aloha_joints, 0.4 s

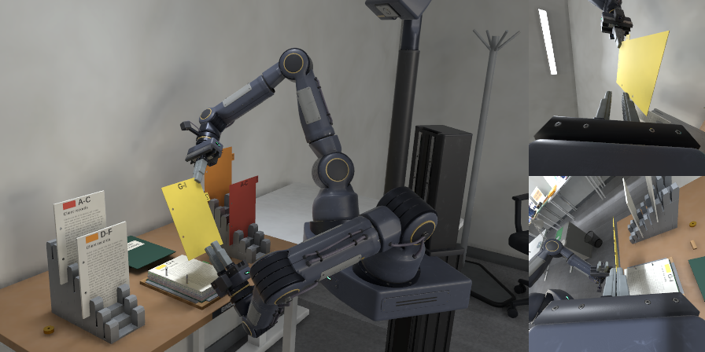R joints 11 15 -20 103 43 65 99, 459 -269 323, 34 70 -63, 55 -69 -46, 0. L joints 13 103 20 88 99 101 -121, 448 -91 180, 43 -55 71, 44 -56 -70, 18. Torso joints 576. Base. Camera 718 1175 746, -29 -92 -27, -95 29 4
[0.221, 1.796, 0.356, 1.542, 1.721, 1.766, -2.104, 0.17, 0.186, 0.263, -0.357, 1.790, 0.759, 1.142, 1.730, 0.00, 0.576, 0.000, 0.000, 0.000]

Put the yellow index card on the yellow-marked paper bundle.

[0.221, 1.796, 0.357, 1.544, 1.722, 1.765, -2.106, 0.17, 0.224, 0.425, -0.340, 1.547, 0.846, 1.394, 1.951, 0.00, 0.576, 0.000, 0.000, 0.000]
